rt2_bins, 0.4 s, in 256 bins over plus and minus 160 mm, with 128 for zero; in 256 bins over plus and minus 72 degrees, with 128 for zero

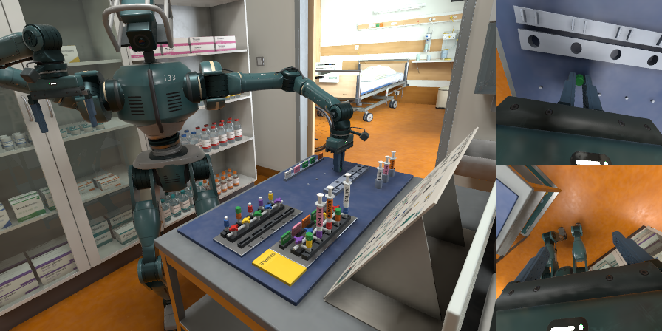R 361 -208 312, 0 0 -100, 0 -100 0, 110. L 297 619 30, -1 0 -100, 48 -88 0, 14. Base. Camera 1207 87 465, -91 19 -37, 23 97 -7

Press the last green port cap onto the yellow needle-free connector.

0 128 128 128 128 128 128 0 140 105 171 128 128 128 255 128 128 128
